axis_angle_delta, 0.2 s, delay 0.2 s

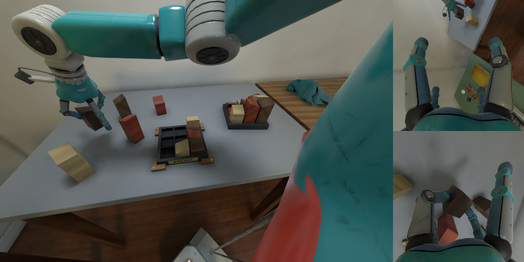R 604 -68 122, 36 9 -93, 23 -97 0, 36, tips 0 -24 122, 85 0 117, 0 25 122, -83 0 118. L 265 404 393, 65 -55 -52, -75 -55 -36, 126, tips 0 73 123, 73 0 123, 0 -73 123, -73 0 123. Base. Head -46 43. Camera 134 -59 353, 51 -53 -68, -72 -70 0

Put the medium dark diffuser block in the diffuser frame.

right position: -3.7 -3.0 6.0; rotation: -0.21 -0.36 0.91 22.2; gripper: 2.1; thumb: 0.0 2.2 -1.1; index: -0.4 0.0 0.2; middle: 0.0 -3.2 -1.8; ring: 0.2 0.0 0.1
left position: 0.0 0.0 0.0
base: 0.0 0.0 0.0
